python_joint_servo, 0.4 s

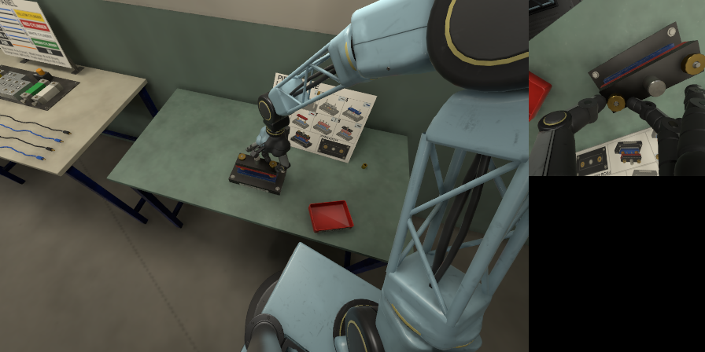R joints -33 27 23 116 -16 39 -7, 407 456 145, 0 0 -100, 29 96 0, 33, tips 0 -30 176, 30 110 169, 0 26 178, -30 110 169. Torso joints 486. Camera -2 239 822, 43 27 -86, 53 -85 0
arm.servo_j([-0.584, 0.477, 0.405, 2.030, -0.279, 0.687, -0.114])
arm.gripper.move(0.033)
arm.move_thumb(0.000, -0.030, 0.176)
arm.move_index(0.030, 0.110, 0.169)
arm.move_middle(0.000, 0.026, 0.178)
arm.move_ring(-0.030, 0.110, 0.169)
torso.move(0.486)

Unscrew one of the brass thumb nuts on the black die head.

arm.servo_j([-0.744, 0.452, 0.209, 2.033, -0.138, 0.666, 0.536])
arm.gripper.move(0.036)
arm.move_index(0.030, 0.124, 0.157)
arm.move_middle(0.000, 0.028, 0.178)
arm.move_ring(-0.030, 0.123, 0.158)
